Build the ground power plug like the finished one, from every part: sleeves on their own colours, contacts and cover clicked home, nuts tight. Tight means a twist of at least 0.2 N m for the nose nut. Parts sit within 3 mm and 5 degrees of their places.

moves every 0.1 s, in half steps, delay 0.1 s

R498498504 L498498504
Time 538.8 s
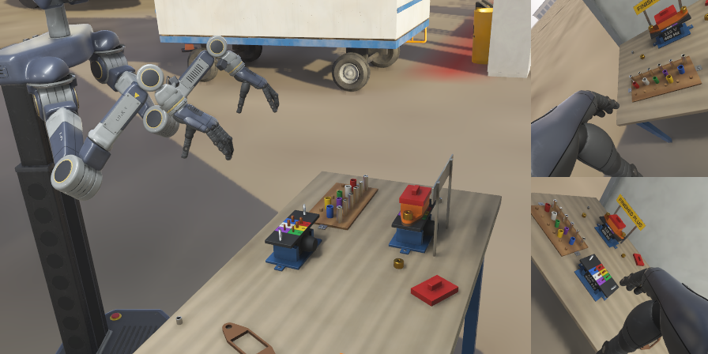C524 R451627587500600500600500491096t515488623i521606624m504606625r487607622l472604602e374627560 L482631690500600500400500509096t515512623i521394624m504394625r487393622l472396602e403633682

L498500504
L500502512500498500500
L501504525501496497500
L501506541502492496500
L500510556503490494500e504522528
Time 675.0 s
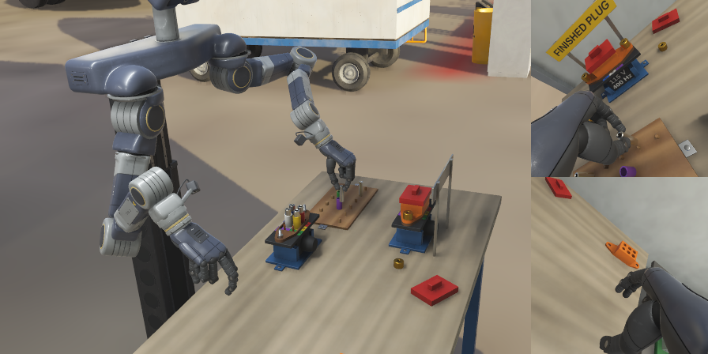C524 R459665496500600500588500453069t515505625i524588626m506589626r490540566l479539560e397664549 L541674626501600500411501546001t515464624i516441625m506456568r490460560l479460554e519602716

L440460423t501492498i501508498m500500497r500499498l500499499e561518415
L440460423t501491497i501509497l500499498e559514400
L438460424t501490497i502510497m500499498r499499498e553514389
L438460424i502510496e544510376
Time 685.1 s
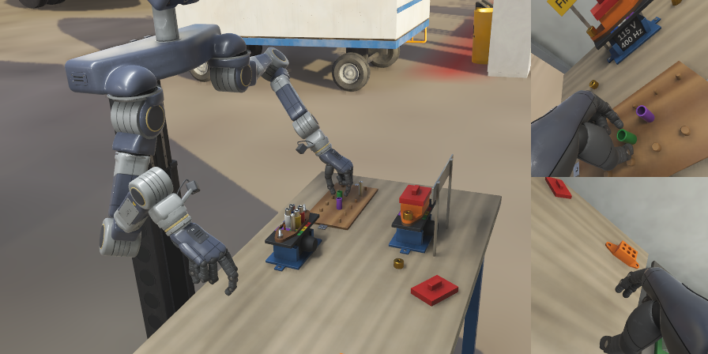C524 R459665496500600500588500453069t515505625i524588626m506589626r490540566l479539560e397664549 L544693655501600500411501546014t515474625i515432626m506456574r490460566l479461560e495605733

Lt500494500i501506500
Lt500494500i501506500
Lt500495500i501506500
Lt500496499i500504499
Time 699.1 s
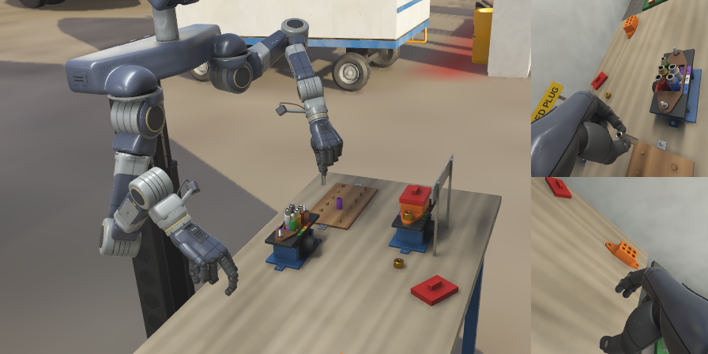C524 R459665496500600500588500453069t515505625i524588626m506589626r490540566l479539560e397664549 L527657617501600500471500596001t515464624i516442626m507456566r490458558l479459553e517579716

L432470416e568512408
L435470417e563502393
L435476417e555502379
L435482417e545504373
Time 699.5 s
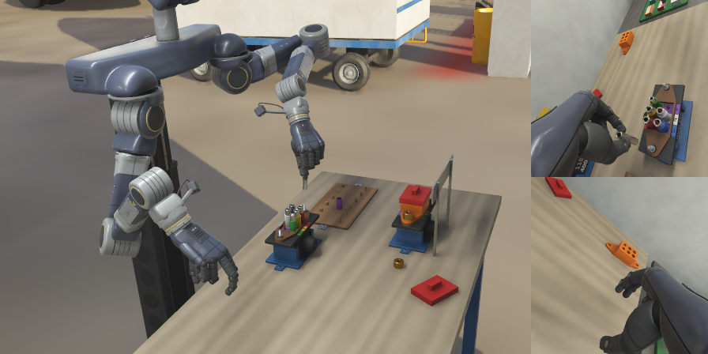C524 R460665496500600500588500453069t515505625i524588626m506589626r490540566l479539560e397664549 L512651599501600500471500596001t515464624i516442626m507456566r490459559l478460553e532581695

L441504430498500501500e529516382
L455538447
L472560470
L487566489i501506498m500500501
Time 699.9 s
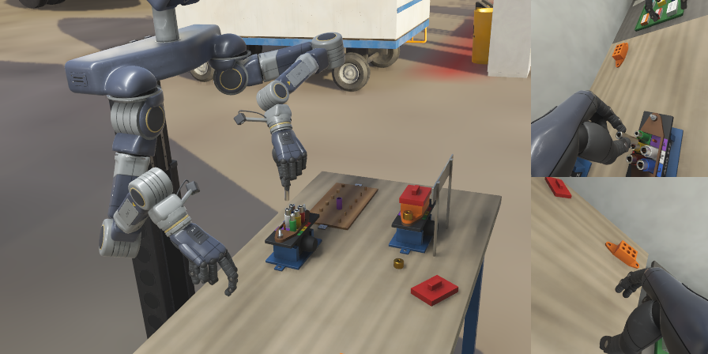C524 R459665496500600500588500453069t515505625i524588626m506589626r490540566l479539560e397664548 L500653583501600500470500595001t515464624i516442626m507456566r490459559l478460553e539585670

L497556499t501494498i501507497e502542487
L499538503t501493498i501508497m500500499r499499499l500499499e502524495
L497520504i500506498m500500498
L497508504t501495499i500504499m500500499
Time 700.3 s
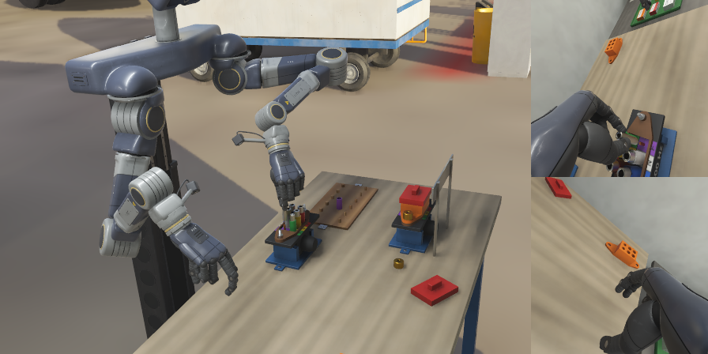C524 R459665496500600500588500453069t515505625i524588626m506589626r490540566l479539560e397664549 L499665581501600499470501595000t515465624i516443625m507456566r490458559l478459553e540595665

Lr500500501l501500501
Lm500500501l501501501
hold
hold
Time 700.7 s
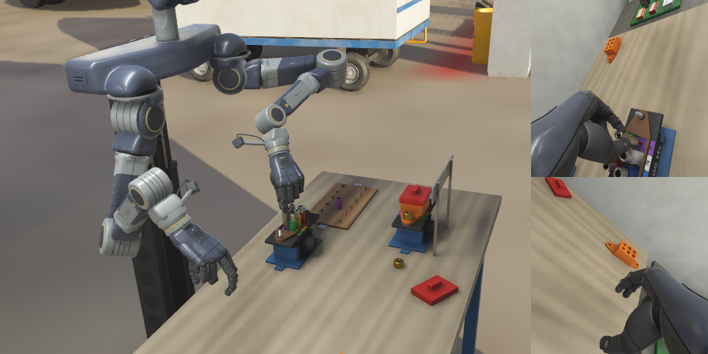C524 R459665496500600500588500453069t515505625i524588626m506589626r490540566l479539560e397664549 L499666581501600499470501595001t515464624i516442625m507456566r490458559l479459553e540596665

hold
L499498503
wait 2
L497502504
L496504505
hold
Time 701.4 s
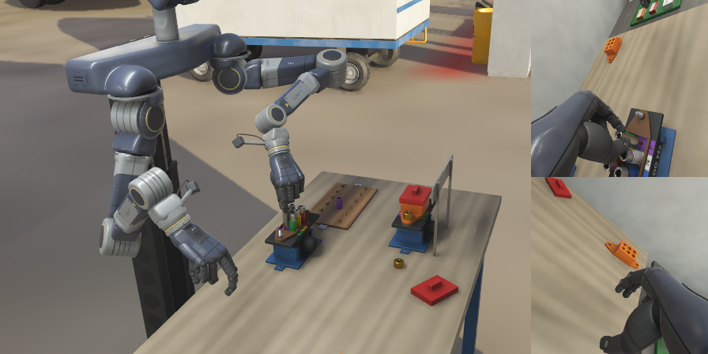C524 R459665496500600500588500453069t515505625i524588626m506589626r490540566l479539560e397664549 L499666581501600499470501596001t515464624i516442625m507456566r490458559l479460553e540596666

L499502503
L499504503
L499506503
L499508503
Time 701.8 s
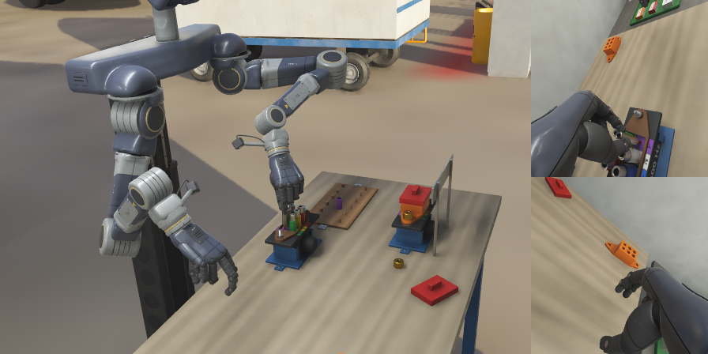C524 R459665496500600500588500453069t515505625i524588626m506589626r490540566l479539560e397664549 L498667581501600499470501596001t515464624i516442625m507456566r490458559l479460553e540597666

L499510503
L498506501
hold
hold
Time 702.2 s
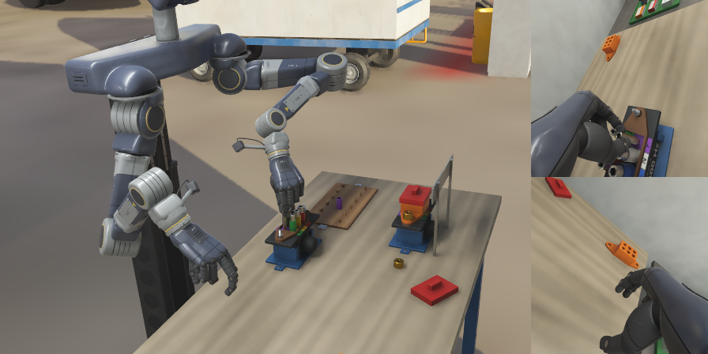C524 R459665496500600500588500453069t515505625i524588626m506589626r490540566l479539560e397664549 L498669582501600499470501595001t515464624i516442625m507456566r490458559l479460553e540599666

hold
L499508503t500498499i500503499
L499516503t500501500i500501500
L497514504t500501500i500498500
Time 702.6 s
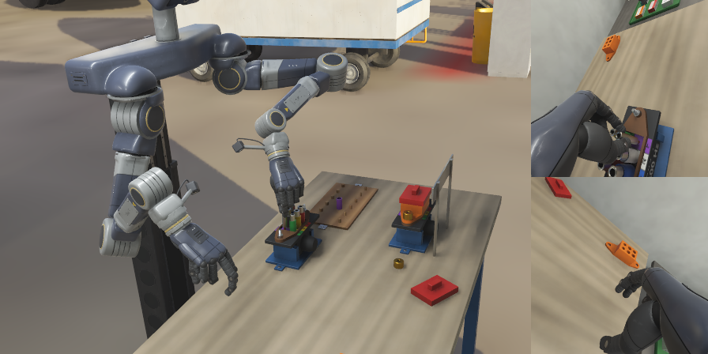C524 R459665496500600500588500453069t515505625i524588626m506589626r490540566l479539560e397664549 L498670581501600499470501596001t515465624i516442625m507456566r490458559l479460553e540599666

Lt500502500i499497500
Lt500504500i499496500
L498494501t500508500i499492500m500500502r500500502l500500502
L498480501m500502504l500501504
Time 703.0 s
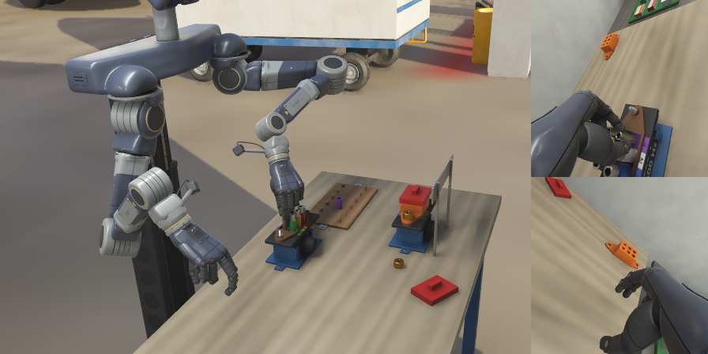C524 R459665496500600500588500453069t515505625i524588626m506589626r490540566l479539560e397664549 L498672582501600499470501596005t515468625i515439626m507456566r490458559l479460553e540601666

L500468500l500501504e501470497
L504472491i500498500m499501504r500500502l501501503
L506484481l500500502
L505498479r500500502
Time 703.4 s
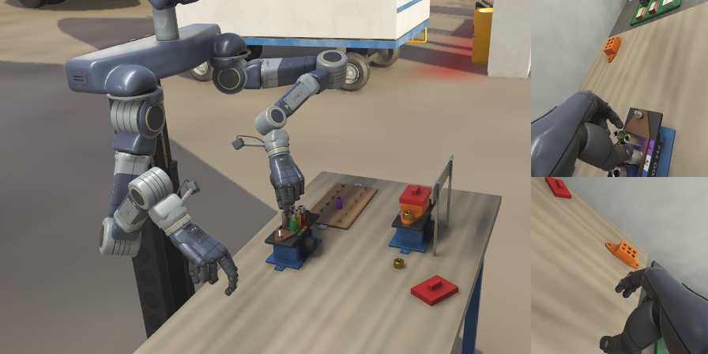C524 R459665496500600500588500453069t515505625i524588626m506589626r490540566l479539560e397664549 L499667580501600499470501595014t515474624i515433626m507457571r490458562l478461558e540596665

L505506484m500499502r500500502l500500501
L502514492500500500500
L500520500m500499502
L500530504r500501501
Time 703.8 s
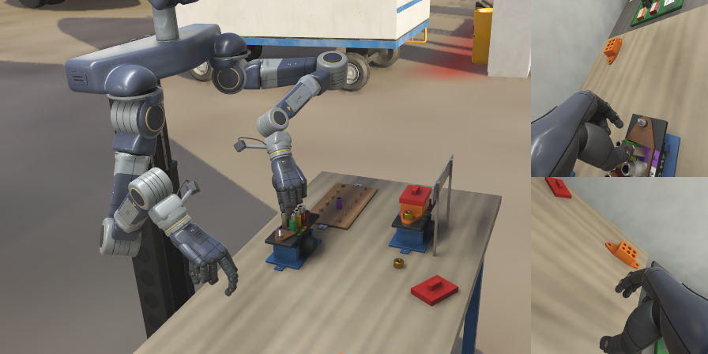C524 R459665496500600500588500453069t515505625i524588626m506589626r490540566l479539560e397664549 L500667576500600499471501596015t515475624i515432626m506457573r490458564l478461559e540597662

L503538505
L505538504r500501501
Lr500501501
Lt503501502
